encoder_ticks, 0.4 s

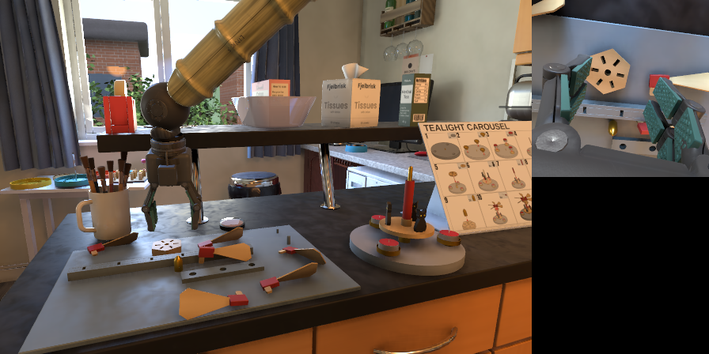R joints 121 10 28 81 131 47 76, 901 -116 82, 14 -8 -99, -58 -82 -1, 72. Torso joints 712. Base. Camera 293 206 311, 70 -68 -21, -69 -72 0
3428,2157,2361,2969,3541,2587,2911,72,712,0,0,2048

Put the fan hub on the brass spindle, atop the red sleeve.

3407,2142,2371,2940,3528,2587,2881,72,712,0,0,2048
